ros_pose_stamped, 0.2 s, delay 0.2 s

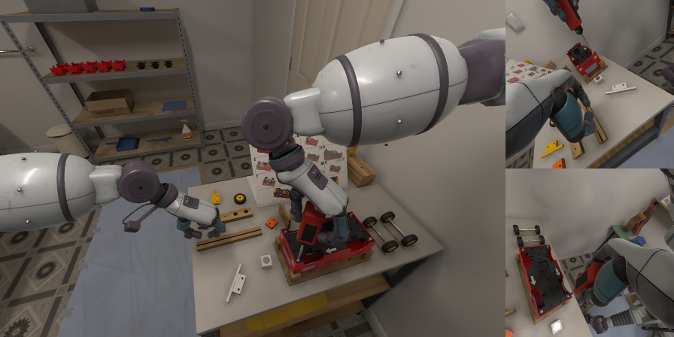R 457 -123 276, 1 1 -100, -57 -82 -1, 38, tips 23 27 153, 33 82 155, 9 89 155. L 517 151 116, 0 -1 -100, -12 99 -1, 4, tips 24 -41 134, 27 -76 136, 9 -54 93. Base. Camera 194 2 665, 76 2 -66, 2 -100 0
right_pose: {position: {x: 0.4572, y: -0.1232, z: 0.2762}, orientation: {x: -0.954, y: 0.301, z: -0.002, w: 0.004}}
right_gripper: {position: 0.0384}
right_thumb: {thumb_x: 0.0230, thumb_y: 0.0268, thumb_z: 0.1531}
right_index: {index_x: 0.0334, index_y: 0.0820, index_z: 0.1550}
right_middle: {middle_x: 0.0090, middle_y: 0.0891, middle_z: 0.1546}
left_pose: {position: {x: 0.5167, y: 0.1507, z: 0.1158}, orientation: {x: -0.062, y: 0.998, z: -0.003, w: 0.001}}
left_gripper: {position: 0.0036}
left_thumb: {thumb_x: 0.0241, thumb_y: -0.0411, thumb_z: 0.1338}
left_index: {index_x: 0.0265, index_y: -0.0759, index_z: 0.1357}
left_middle: {middle_x: 0.0089, middle_y: -0.0543, middle_z: 0.0931}
base: {forward: 0.0000, left: 0.0000, turn_left: 0.000}

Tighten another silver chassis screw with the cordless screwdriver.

right_pose: {position: {x: 0.4617, y: -0.1364, z: 0.3055}, orientation: {x: -0.939, y: 0.343, z: -0.002, w: 0.003}}
right_gripper: {position: 0.0231}
right_thumb: {thumb_x: 0.0249, thumb_y: 0.0608, thumb_z: 0.1431}
right_index: {index_x: 0.0314, index_y: 0.0635, index_z: 0.1494}
right_middle: {middle_x: 0.0089, middle_y: 0.0728, middle_z: 0.1492}
left_pose: {position: {x: 0.5165, y: 0.1509, z: 0.1159}, orientation: {x: -0.062, y: 0.998, z: -0.003, w: 0.001}}
left_thumb: {thumb_x: 0.0241, thumb_y: -0.0410, thumb_z: 0.1338}
left_index: {index_x: 0.0266, index_y: -0.0754, index_z: 0.1357}
left_middle: {middle_x: 0.0089, middle_y: -0.0543, middle_z: 0.0927}
base: {forward: 0.0001, left: -0.0001, turn_left: 0.000}
